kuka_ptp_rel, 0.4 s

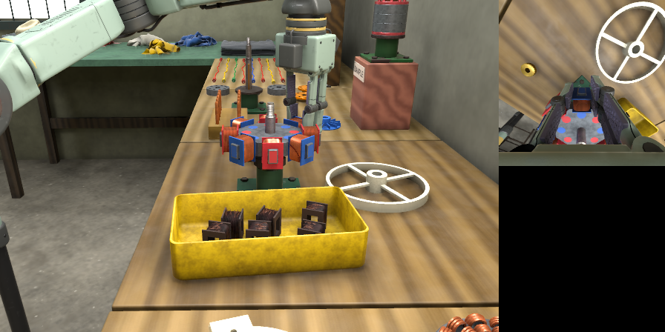R joints -71 108 81 94 71 97 -79, 708 187 110, 0 1 -100, 80 -60 0, 29. Torso joints 561. Base. Camera 708 -535 328, -12 92 -38, 99 12 -1

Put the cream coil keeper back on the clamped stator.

PTP_REL {A1 0.03, A2 -0.03, A3 0.04, A4 -0.06, A5 0.02, A6 0.00, A7 0.04}
GRIP(41.1)
